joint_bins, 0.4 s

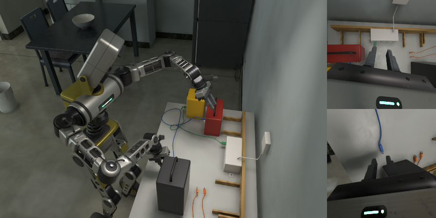R joints 72 14 -100 99 -128 74 -19, 415 30 80, 30 11 -95, 87 37 32, 26. L joints 94 64 -79 102 -109 78 44, 547 329 340, 57 5 -82, 8 -100 0, 28. Torso joints 454. Base. Camera 890 -724 1274, -39 64 -66, 86 50 -3

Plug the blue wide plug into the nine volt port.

127 127 127 123 129 124 121 60 128 129 129 130 127 127 127 64 128 128 128 128
